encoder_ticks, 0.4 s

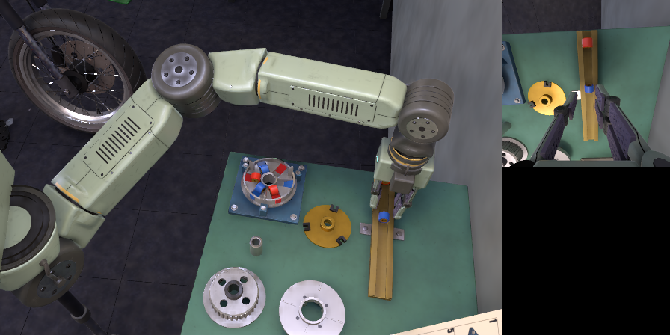R joints -42 112 94 73 68 94 -97, 822 43 936, -1 0 -100, 92 -40 -1, 30. Torso joints 595. Base. Camera 509 -368 1694, 9 57 -82, 99 -17 -1
1571,3325,3113,2873,2818,3113,943,30,595,0,0,2048

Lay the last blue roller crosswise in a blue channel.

1576,3308,3129,2876,2829,3088,912,30,595,0,0,2048
